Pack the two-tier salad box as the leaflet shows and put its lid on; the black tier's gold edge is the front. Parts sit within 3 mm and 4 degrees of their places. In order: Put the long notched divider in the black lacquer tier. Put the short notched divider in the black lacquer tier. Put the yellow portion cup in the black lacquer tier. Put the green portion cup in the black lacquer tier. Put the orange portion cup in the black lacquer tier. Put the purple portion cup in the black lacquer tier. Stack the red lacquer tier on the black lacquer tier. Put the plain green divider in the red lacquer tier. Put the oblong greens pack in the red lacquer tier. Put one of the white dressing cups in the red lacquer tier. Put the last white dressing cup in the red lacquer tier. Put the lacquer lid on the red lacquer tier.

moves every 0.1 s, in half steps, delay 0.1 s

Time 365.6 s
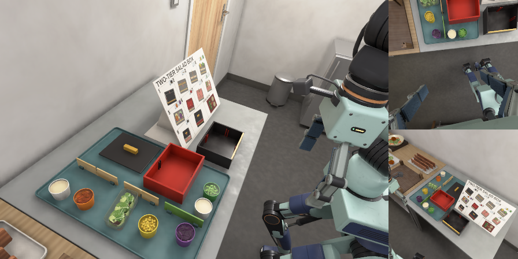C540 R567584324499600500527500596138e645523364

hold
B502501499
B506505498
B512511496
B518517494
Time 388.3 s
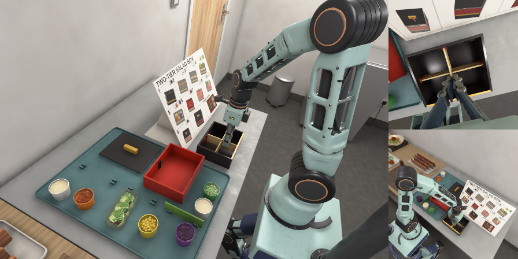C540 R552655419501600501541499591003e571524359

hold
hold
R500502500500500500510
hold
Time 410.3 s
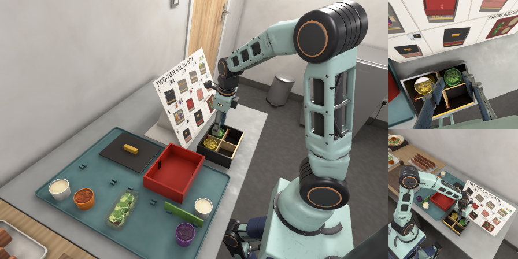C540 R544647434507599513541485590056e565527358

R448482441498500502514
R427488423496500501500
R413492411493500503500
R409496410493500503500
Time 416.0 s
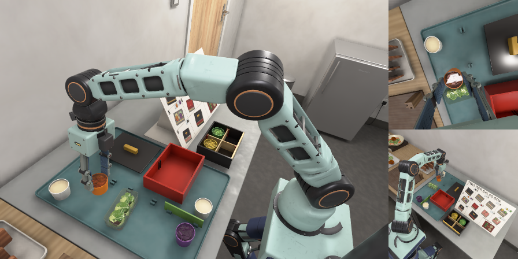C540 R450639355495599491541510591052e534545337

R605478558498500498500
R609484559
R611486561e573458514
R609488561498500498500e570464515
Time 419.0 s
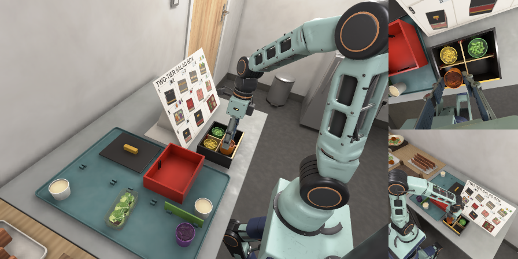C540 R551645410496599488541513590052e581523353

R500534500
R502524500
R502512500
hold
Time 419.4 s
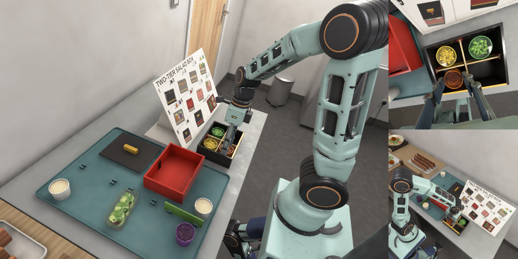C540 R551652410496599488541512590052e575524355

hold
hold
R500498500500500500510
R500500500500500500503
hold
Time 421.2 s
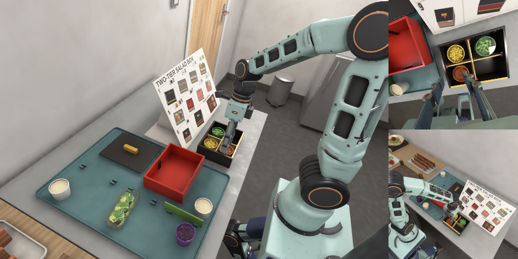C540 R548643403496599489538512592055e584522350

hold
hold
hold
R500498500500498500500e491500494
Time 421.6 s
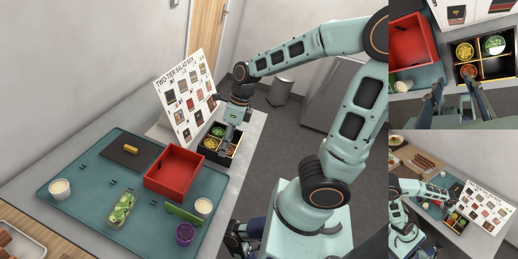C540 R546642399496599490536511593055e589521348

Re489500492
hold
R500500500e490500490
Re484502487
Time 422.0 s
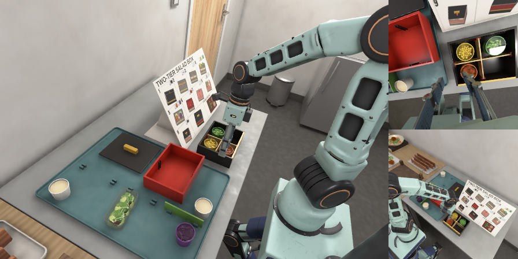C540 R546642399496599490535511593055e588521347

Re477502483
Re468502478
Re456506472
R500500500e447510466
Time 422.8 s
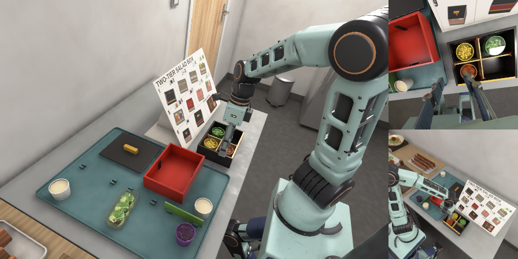C540 R546642399496599489535511593055e571524336

Re433530465
R500500500500502500500e431534467
Re412548461
Re420550469
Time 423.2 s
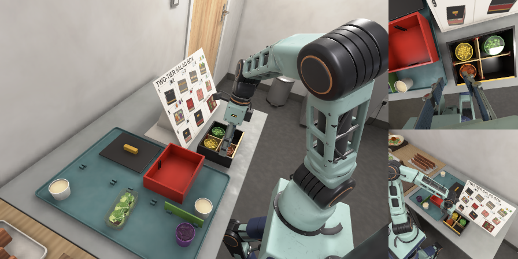C540 R546642399496599490536511593055e557530330

Re431548479
Re432552481
Re432558483
R500500502500500500500e433564488
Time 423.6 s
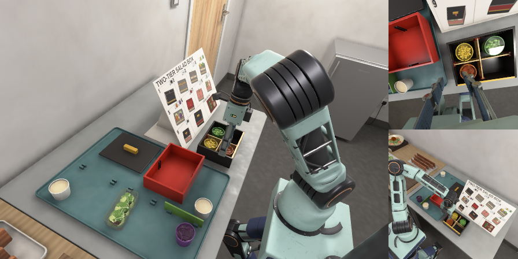C540 R546642399496599489536511593055e541541324

Re434568492
R490500478502492500515e456560463
R470498431506478501500e500542402
R457496392510466500500e542534353
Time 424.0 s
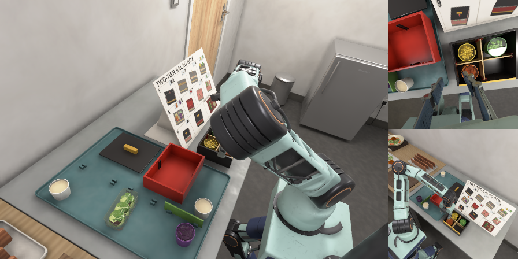C540 R544642396496599491532510594062e528555320

R453496383512464500500e566538343
R451498383510464500500e580544352
R453502383508462499500e589548370
R453504383508462499500e598550388
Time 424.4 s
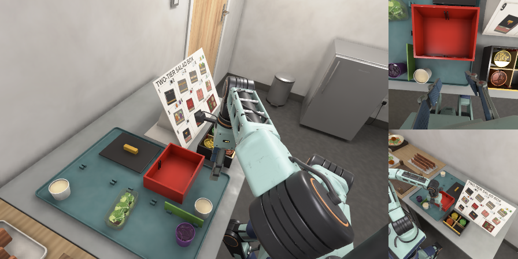C540 R533641370498600499505501600070e540565287

R451504383508464499500e603550403
R451504383508464501500e600550423
R450506385508464501500e595548440
R455508392506470501500e579540460
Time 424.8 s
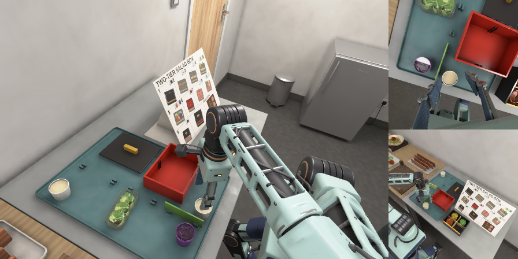C540 R522642345497600507477493597070e562577264

R460508407502482500500e556530474
R468506429500492500500e534524484
R480506454e512524490
R488504475e501520494
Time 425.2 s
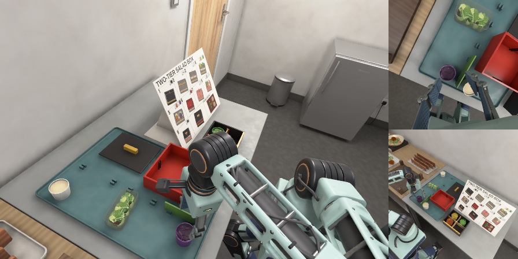C540 R514644327497599510465489593070e576586256

R494502491
hold
hold
hold
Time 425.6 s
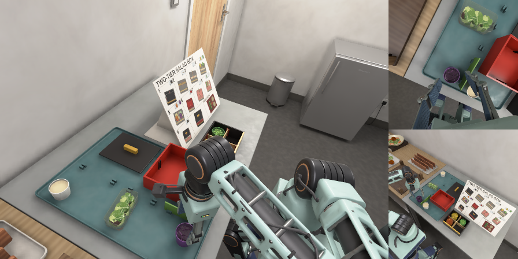C540 R513644325497599509465490593070e576588256

hold
hold
R500500500500498500500
hold
hold
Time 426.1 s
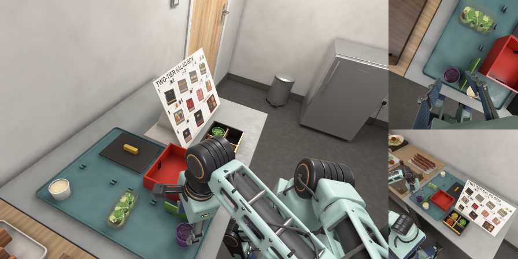C540 R513644325497600509465490593070e576588256

R502508500
R502516498
R502528498e501520494
R502534500e496538491
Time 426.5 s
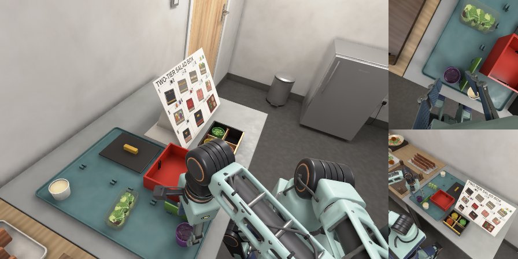C540 R514647325497600509465490593070e577589255

R500530500e493534495
R500520500
hold
hold
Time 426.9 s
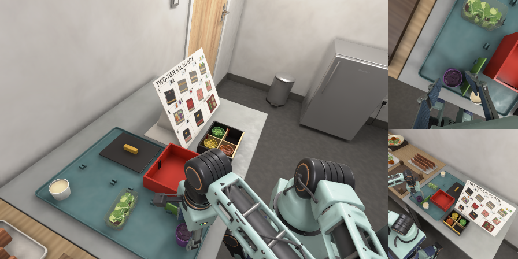C540 R514652325497600509465490593070e576595254

hold
R500500500500500500476
hold
hold
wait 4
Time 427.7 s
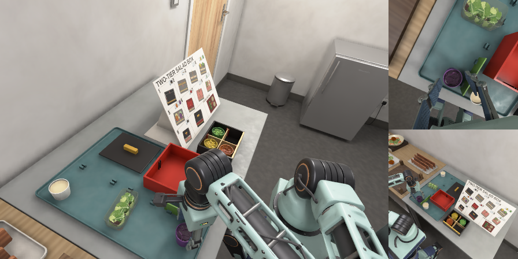C540 R514652325497600509465490593065e576595254

hold
hold
hold
hold
hold
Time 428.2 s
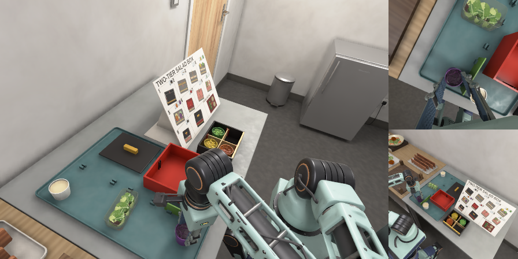C540 R514652324496600509465490593047e576595254

R500492500
R500480500
R498464502500490500500
R497458504500480500524e499472506
R497474504500482500500
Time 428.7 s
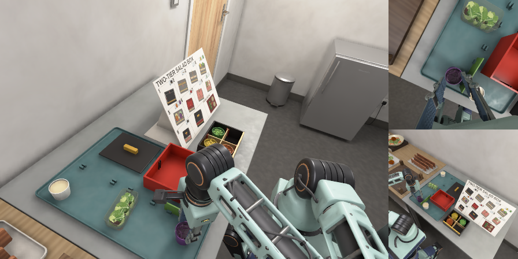C540 R514647325496599509462490592046e576591255

R497494504500488500500
hold
hold
hold
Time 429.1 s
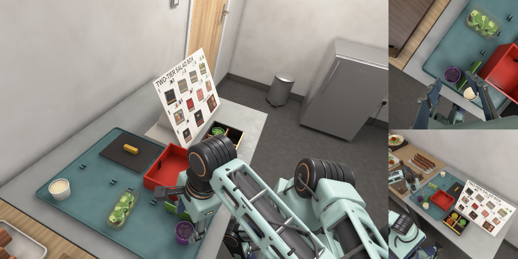C540 R513644325495600509453490588070e576589255

hold
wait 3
R502508502
R502518502
R500530502
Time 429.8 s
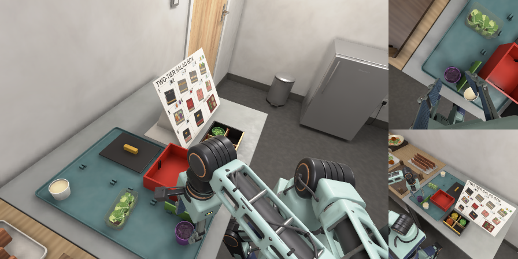C540 R513645326495600509453490588070e576589255

R500536500
R502530500e499520496
R502518500
hold
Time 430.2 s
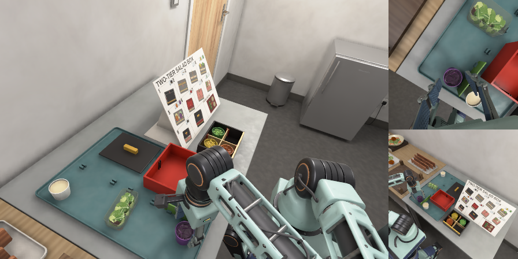C540 R513652326495600509453490588070e576592255

R500502500
R500500500500500500476
hold
hold
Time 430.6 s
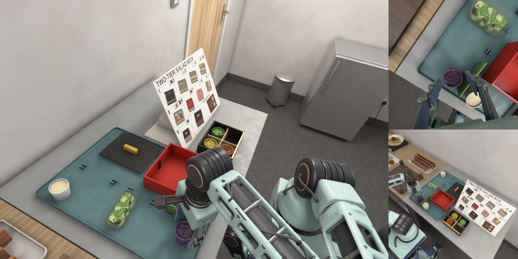C540 R513653326495600509453490588067e576593255

hold
hold
hold
hold
R500500500500500500490
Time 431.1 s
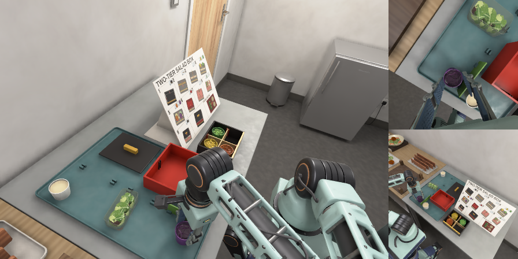C540 R513652326495600509453490588053e576593255

hold
hold
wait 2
R500486500
R500470500
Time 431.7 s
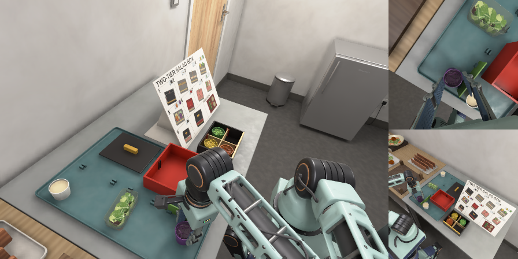C540 R513652326495600509453490588052e576593255

R508454503500502500500
R516446511500504500500e503478505
R526450525500506500500e497482506
R535460541500512498500
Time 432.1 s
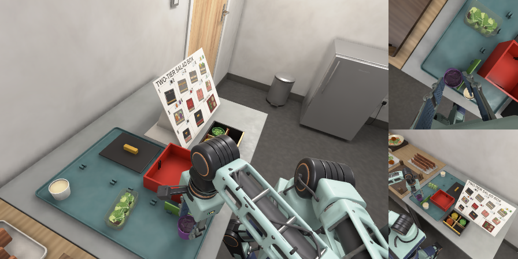C540 R515643327495599509454490588052e577588255

R544468561500518498500
R550476581502524498500e462476517
R553482597502530498500e443476524
R553488608502534498500e428466537
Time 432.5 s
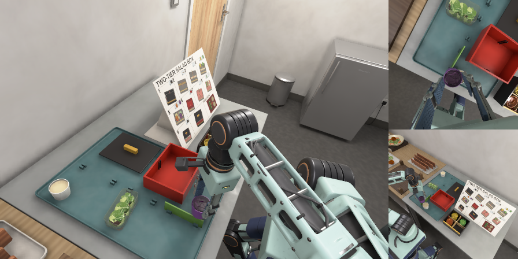C540 R525636339496599509466490593052e572582259

R552492613502534498500e416462549
R550496615504534499500e409464564
R547498617504534499500e409460575
R547498619504534499500e410458589
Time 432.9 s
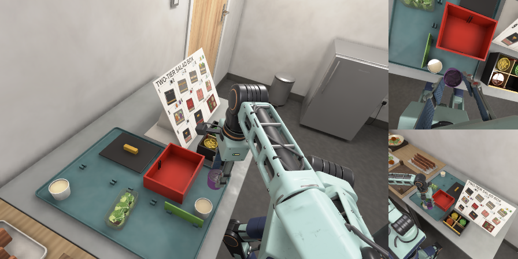C540 R536634363499599510490490599052e554573270

R545500620504534499500e414458602
R543502620504534499500e422462614
R540502621504534499500e431466621
R540502621504534499500e442472628
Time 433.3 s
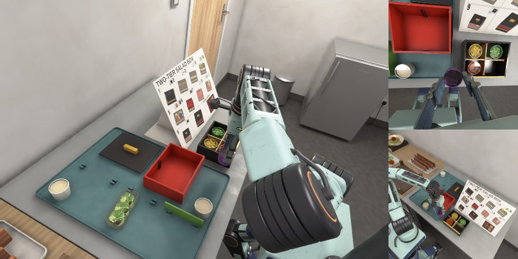C540 R546634389502599511516489598052e536563293

R539504619504530499500e454476630
R537506617504526499500e464482628
R530508603504518501500e478488610
R523508584504510501500e489492590
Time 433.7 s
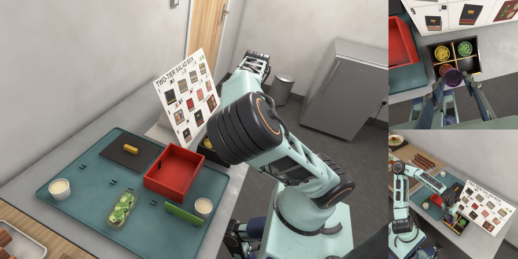C540 R555635414505599511537488592052e526557322

R516506558e497494560
R510506536e500496535
R503504517
hold
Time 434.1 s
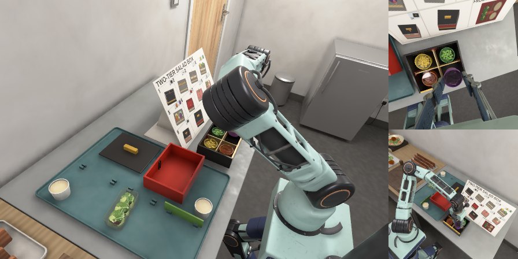C540 R560636427506599512541487590052e525555337

hold
hold
hold
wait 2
R502510500498500498500
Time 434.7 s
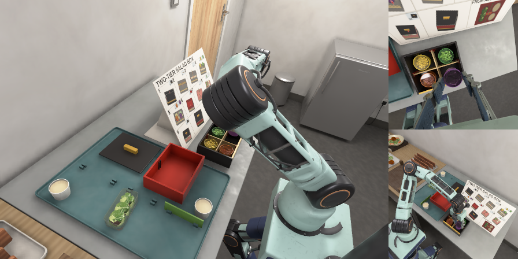C540 R560636428506599512541487590052e525555337

R502522498
R502536498
R502544498e490512508
R500548500e488516510
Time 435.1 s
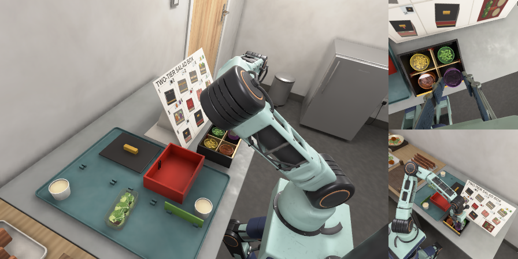C540 R560642428506599511541487590052e524556339

R500546500
R500536500
R500522500
R500512498
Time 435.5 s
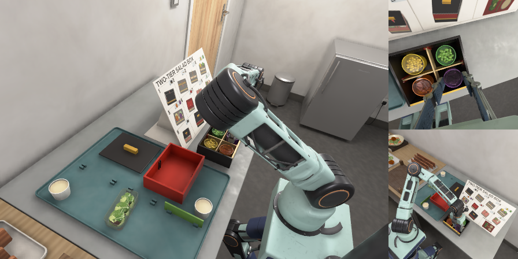C540 R560651428506599511541487590052e522559341

hold
hold
R500500500500498498510
R500500500500498498503
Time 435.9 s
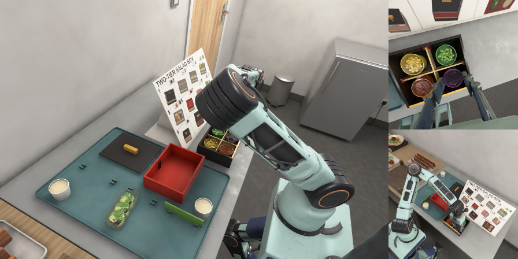C540 R560652428506599512541487590052e522559341

hold
hold
hold
hold
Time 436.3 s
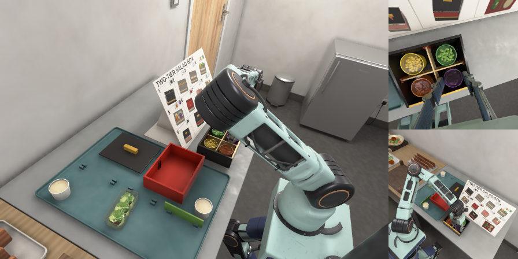C540 R560652428507599512540487591056e522559341

hold
hold
R500486500
R498472500
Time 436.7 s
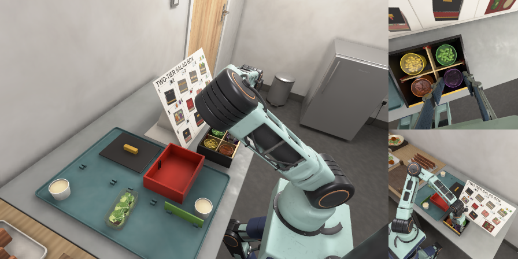C540 R560652428507599512540487591056e522559341

R495464495e503496484
R486464485e503498474
R464468463498500502500e504502448
R442474438498500502473e504510421
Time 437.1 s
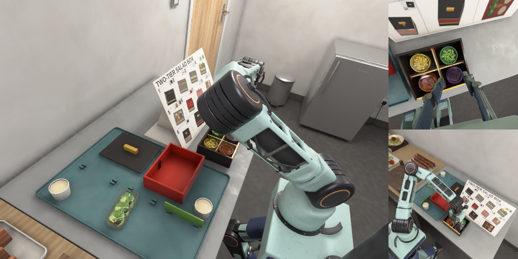C540 R558644425507599512540487591056e523558337

R426482419496500501500e506518403
R418486407493500503500e512522401
R414490405493500503500e520522404
R412494404493498505500e523522411
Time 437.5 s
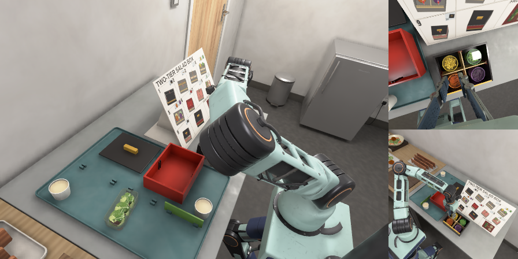C540 R541640407505599509540490591029e524561317

R412496404493498505500e525524419
R412498404491498504500e528524428
R412498404491500504500e530520434
R412500406491500504500e529518444
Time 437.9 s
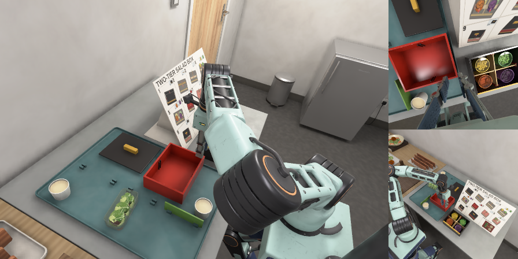C540 R522639387503600505540494592029e530567297

R412502404e528520450
R415504409493498503500e524520458
R426504419e518518469
R437506433495500503500e512514478
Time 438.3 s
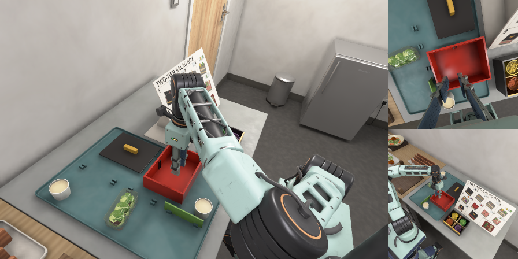C540 R503639367502600502539498592029e536572285

R456506453e508508487
R473504473e505504495
R488502490e500502498
hold
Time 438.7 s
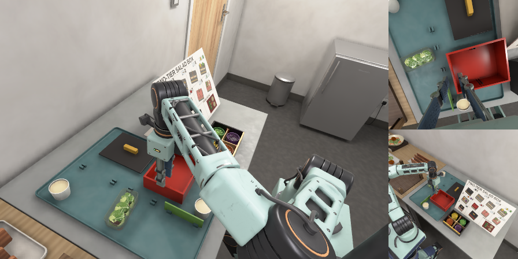C540 R495640358501600501539499592029e538575281

hold
hold
R500500500
hold
hold
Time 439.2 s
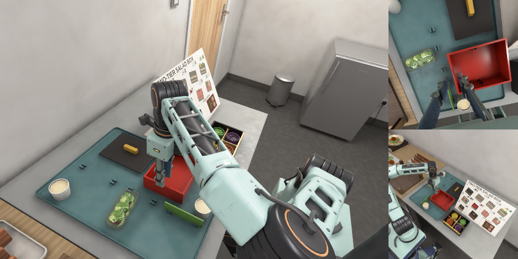C540 R494640358500600500539500592029e538575281

R502512502
R502526502
R502542502
R502550500e493524495
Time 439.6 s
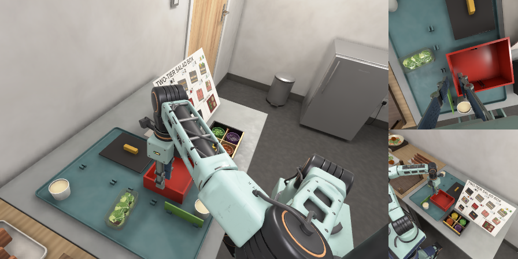C540 R495644358500600500539500592029e538576281

R500542500e492522497
R500528500e496514497
R502514500e498506498
hold
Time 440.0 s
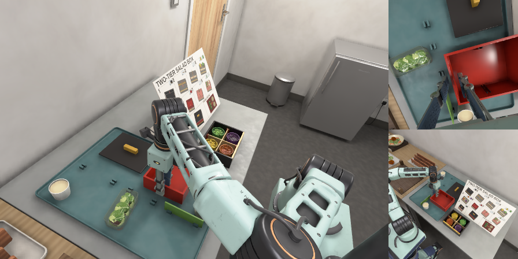C540 R495652358500600500539500592029e536580281

hold
R498500500500500500471
hold
hold
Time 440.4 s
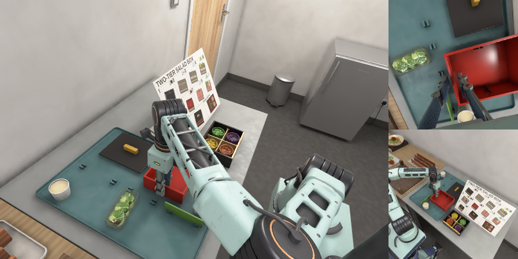C540 R495652358500600500539500592022e536580280

hold
hold
hold
hold
